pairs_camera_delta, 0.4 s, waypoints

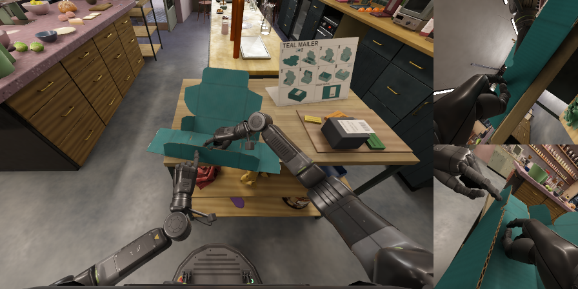R 7 26 701, -21 64 74, -95 -31 0, 0, tips 33 78 94, 25 114 120, 5 40 64, -10 37 58, -22 37 54. L -105 83 629, -19 -30 93, -27 93 24, 0, tips 32 -78 95, 28 -106 122, 6 -40 64, -9 -38 59, -22 -38 55. Base. Head 0 49. Camera 1400, 0 -64 -77

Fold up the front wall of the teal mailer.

R: position x=+2 y=+7 z=+4 rotation rx=-0.5 ry=+0.9 rz=-1.5 thumb thumb_x=+0 thumb_y=+0 thumb_z=+0 index index_x=+3 index_y=-17 index_z=+5 middle middle_x=+0 middle_y=+0 middle_z=+0 ring ring_x=+0 ring_y=+1 ring_z=+0 little little_x=+0 little_y=+0 little_z=+0 | L: position x=-5 y=-6 z=+7 rotation rx=-3.8 ry=-2.3 rz=+1.6 thumb thumb_x=+0 thumb_y=+0 thumb_z=+0 index index_x=+1 index_y=-11 index_z=-4 middle middle_x=+0 middle_y=+0 middle_z=+0 ring ring_x=+0 ring_y=+0 ring_z=+0 little little_x=+0 little_y=+0 little_z=+0 | base forward=+0 left=+0 turn_left=+0.0 | head pan=+0.2 tilt=-0.1
